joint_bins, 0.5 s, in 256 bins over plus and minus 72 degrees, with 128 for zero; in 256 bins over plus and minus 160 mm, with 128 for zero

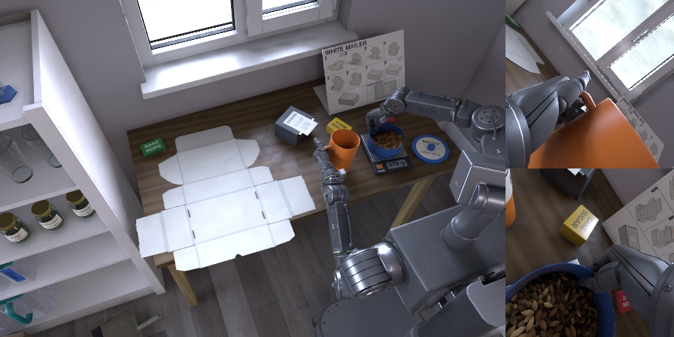R joints 98 32 -117 68 101 -50 15, 637 -188 52, -25 -6 -97, 90 34 -26, 0, tips 14 34 104, 18 46 106, 4 44 105, -10 40 102, -24 42 92. L joints 7 -6 -16 105 -24 -16 109, 593 35 132, 68 -72 13, -72 -69 -7, 0, tips 45 -84 65, 19 -38 47, 4 -37 44, -10 -35 39, -24 -36 47. Torso joints 604. Base. Camera -175 559 1261, 55 -16 -82, -33 -94 -3

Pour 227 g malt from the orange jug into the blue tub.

128 128 128 128 128 128 128 88 127 111 131 128 142 129 128 136 128 129 137 128 129 137 127 128 128 128 128 128 128 128 0 128 128 128 128 128 128 128 128 128 128 128 128 128 128 128 128 128 128 128
